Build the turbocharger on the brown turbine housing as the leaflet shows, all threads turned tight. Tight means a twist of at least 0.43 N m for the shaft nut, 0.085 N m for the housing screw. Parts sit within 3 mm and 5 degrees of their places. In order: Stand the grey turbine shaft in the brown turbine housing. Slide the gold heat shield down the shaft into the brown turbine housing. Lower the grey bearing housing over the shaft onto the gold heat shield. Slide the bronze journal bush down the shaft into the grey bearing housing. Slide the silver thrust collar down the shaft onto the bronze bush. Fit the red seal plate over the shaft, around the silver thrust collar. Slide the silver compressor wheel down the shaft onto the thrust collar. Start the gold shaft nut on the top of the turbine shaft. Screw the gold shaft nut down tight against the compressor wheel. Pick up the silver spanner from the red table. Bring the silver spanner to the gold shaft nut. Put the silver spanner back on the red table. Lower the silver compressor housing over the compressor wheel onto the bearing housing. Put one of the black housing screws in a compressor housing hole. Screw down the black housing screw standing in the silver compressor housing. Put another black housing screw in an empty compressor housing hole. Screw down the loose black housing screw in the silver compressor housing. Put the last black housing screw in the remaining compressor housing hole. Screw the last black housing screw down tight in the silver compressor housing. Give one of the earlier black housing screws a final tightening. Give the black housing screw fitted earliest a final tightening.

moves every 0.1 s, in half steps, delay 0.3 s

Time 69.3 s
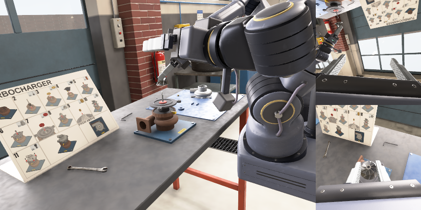C518 R499546467427567510513500599035e599481508 L508510372447507585417473451110e606476350

hold
R504512502
R504524502
R502538501
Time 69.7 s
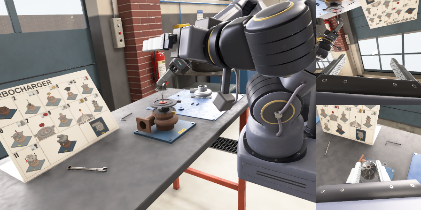C518 R499549467426567510513500599035e598481508 L508510372447507585417473451110e606476350

R502542501
R502546501
R502544501
R503530499
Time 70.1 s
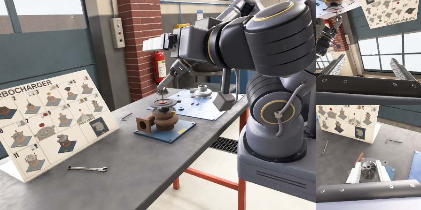C518 R499555467426567510513500599035e595483509 L508510372447507585417473451110e606476350

hold
hold
hold
R502498501500500500515
